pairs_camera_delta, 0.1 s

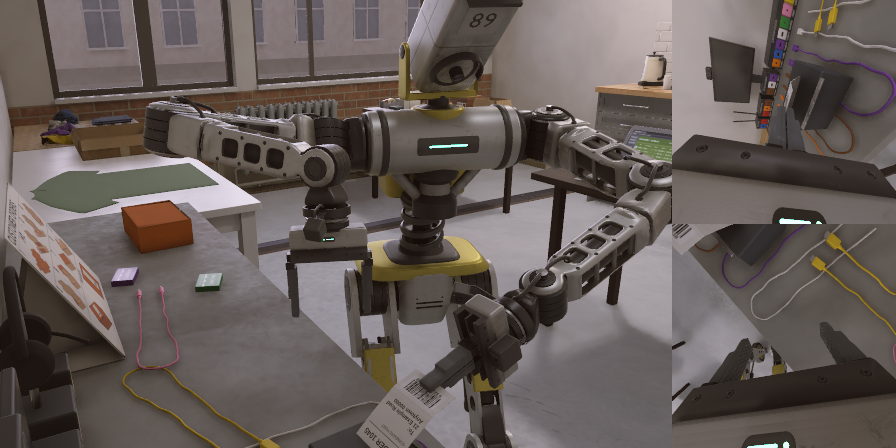R -7 122 878, 4 98 18, -100 5 -4, 95. L 121 201 737, -79 50 -35, 31 83 46, 0. Base. Camera 563, -2 -95 -31

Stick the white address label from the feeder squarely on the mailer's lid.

R: position x=+0 y=+0 z=+0 | L: position x=+14 y=-30 z=-2 rotation rx=-0.1 ry=-4.0 rz=-1.3 | base forward=+0 left=+0 turn_left=+0.0
